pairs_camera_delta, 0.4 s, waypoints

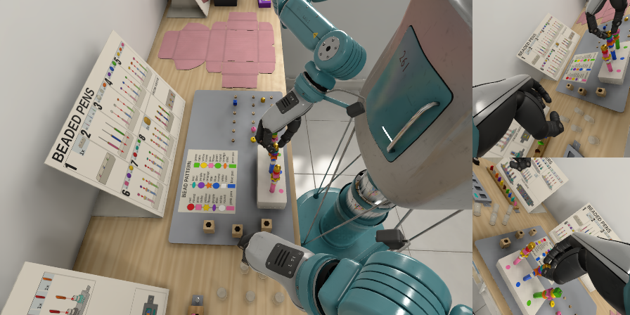R 92 -29 599, 3 56 83, -95 26 -15, 7, tips 15 36 124, 23 59 125, 6 57 125. L 52 175 420, 1 55 84, 85 44 -30, 13, tips 17 -27 106, 17 -66 107, 6 -44 74. Base. Camera 660, -1 -55 -84

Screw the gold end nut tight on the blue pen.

R: position x=+0 y=+0 z=+0 rotation rx=+0.8 ry=+13.1 rz=+20.5 grip=+1 thumb thumb_x=+0 thumb_y=-1 thumb_z=+0 index index_x=+0 index_y=+1 index_z=+0 middle middle_x=+0 middle_y=+1 middle_z=+0 | L: position x=+0 y=+1 z=+0 rotation rx=-0.5 ry=-0.1 rz=+0.0 grip=+1 thumb thumb_x=+0 thumb_y=+0 thumb_z=+0 index index_x=+0 index_y=+0 index_z=+1 middle middle_x=+0 middle_y=+0 middle_z=-1 | base forward=+0 left=+0 turn_left=+0.0
